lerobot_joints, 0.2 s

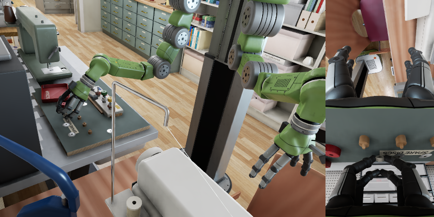R joints 2 7 10 90 161 75 67, 661 -212 50, 69 0 -73, 0 100 0, 14, tips 19 -14 146, 18 16 147, -18 6 142, -18 -6 142. L joints 53 -17 95 38 114 155 -135, 332 526 181, 0 0 -100, 96 -28 0, 126, tips 18 74 147, 18 -74 147, -18 -74 147, -18 74 147. Torso joints 670. Base. Camera 904 659 625, -58 -63 -52, -78 61 12
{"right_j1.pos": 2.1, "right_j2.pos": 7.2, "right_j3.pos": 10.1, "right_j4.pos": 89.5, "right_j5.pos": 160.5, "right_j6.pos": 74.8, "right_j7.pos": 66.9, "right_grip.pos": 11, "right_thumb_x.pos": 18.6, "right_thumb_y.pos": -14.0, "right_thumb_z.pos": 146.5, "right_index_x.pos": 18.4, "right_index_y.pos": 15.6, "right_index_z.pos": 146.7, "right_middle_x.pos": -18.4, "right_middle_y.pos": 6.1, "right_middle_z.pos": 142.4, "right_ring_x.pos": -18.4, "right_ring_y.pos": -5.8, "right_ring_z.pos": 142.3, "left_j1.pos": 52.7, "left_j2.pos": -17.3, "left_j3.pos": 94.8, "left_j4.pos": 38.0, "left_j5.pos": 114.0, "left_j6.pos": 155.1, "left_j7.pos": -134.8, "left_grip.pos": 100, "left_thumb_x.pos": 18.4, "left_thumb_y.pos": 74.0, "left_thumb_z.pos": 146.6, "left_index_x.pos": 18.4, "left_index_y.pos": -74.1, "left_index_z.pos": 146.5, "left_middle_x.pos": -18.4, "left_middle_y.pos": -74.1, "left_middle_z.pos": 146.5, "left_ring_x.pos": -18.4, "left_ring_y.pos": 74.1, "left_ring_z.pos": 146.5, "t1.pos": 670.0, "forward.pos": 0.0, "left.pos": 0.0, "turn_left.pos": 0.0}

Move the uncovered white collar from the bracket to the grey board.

{"right_j1.pos": 2.1, "right_j2.pos": 5.9, "right_j3.pos": 9.3, "right_j4.pos": 90.4, "right_j5.pos": 162.4, "right_j6.pos": 70.3, "right_j7.pos": 68.3, "right_grip.pos": 0, "right_thumb_x.pos": 18.6, "right_thumb_y.pos": -0.3, "right_thumb_z.pos": 140.6, "right_index_x.pos": 18.4, "right_index_y.pos": -2.8, "right_index_z.pos": 139.4, "right_middle_x.pos": -18.4, "right_middle_y.pos": -0.6, "right_middle_z.pos": 139.5, "right_ring_x.pos": -18.4, "right_ring_y.pos": 1.0, "right_ring_z.pos": 139.2, "left_j1.pos": 52.7, "left_j2.pos": -17.2, "left_j3.pos": 94.7, "left_j4.pos": 38.1, "left_j5.pos": 114.0, "left_j6.pos": 155.0, "left_j7.pos": -134.7, "left_grip.pos": 100, "left_thumb_x.pos": 18.4, "left_thumb_y.pos": 74.0, "left_thumb_z.pos": 146.6, "left_index_x.pos": 18.4, "left_index_y.pos": -74.1, "left_index_z.pos": 146.5, "left_middle_x.pos": -18.4, "left_middle_y.pos": -74.1, "left_middle_z.pos": 146.5, "left_ring_x.pos": -18.4, "left_ring_y.pos": 74.1, "left_ring_z.pos": 146.5, "t1.pos": 670.0, "forward.pos": 0.2, "left.pos": 0.0, "turn_left.pos": 0.0}
